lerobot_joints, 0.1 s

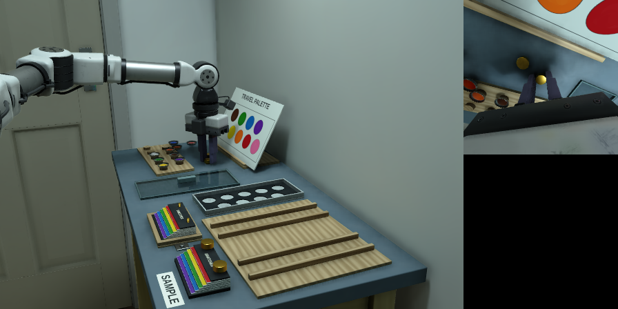R joints -77 95 99 78 83 82 -39, 711 382 16, 1 0 -100, 64 -77 1, 21. Torso joints 572. Base. Camera 460 -749 407, 26 91 -31, 96 -28 -2
{"j1.pos": -77.5, "j2.pos": 95.3, "j3.pos": 98.7, "j4.pos": 77.6, "j5.pos": 82.7, "j6.pos": 82.4, "j7.pos": -39.0, "grip.pos": 19, "t1.pos": 572.0, "forward.pos": 0.0, "left.pos": 0.0, "turn_left.pos": 0.0}

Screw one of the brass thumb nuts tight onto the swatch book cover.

{"j1.pos": -77.5, "j2.pos": 96.1, "j3.pos": 98.1, "j4.pos": 77.6, "j5.pos": 82.1, "j6.pos": 83.1, "j7.pos": -39.0, "grip.pos": 12, "t1.pos": 572.0, "forward.pos": 0.0, "left.pos": 0.0, "turn_left.pos": 0.0}
